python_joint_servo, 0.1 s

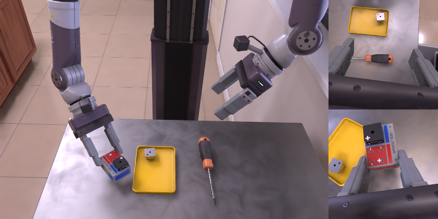R joints 11 62 53 48 -71 -38 -158, 554 -155 71, 53 49 -69, 68 -73 0, 49. L joints 10 57 7 101 70 44 14, 468 112 205, 7 -65 -75, -100 -1 -9, 94. Torso joints 938. Camera 1011 16 660, -74 -5 -67, -8 100 1
right.servo_j([0.199, 1.087, 0.920, 0.842, -1.233, -0.669, -2.760])
right.gripper.move(0.049)
left.servo_j([0.178, 0.993, 0.125, 1.759, 1.220, 0.775, 0.248])
left.gripper.move(0.094)
torso.move(0.938)

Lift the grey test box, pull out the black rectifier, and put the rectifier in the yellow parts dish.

right.servo_j([0.223, 1.110, 0.813, 0.881, -1.496, -0.724, -2.670])
right.gripper.move(0.040)
left.servo_j([0.085, 1.026, 0.107, 1.701, 1.246, 0.788, 0.338])
left.gripper.move(0.054)
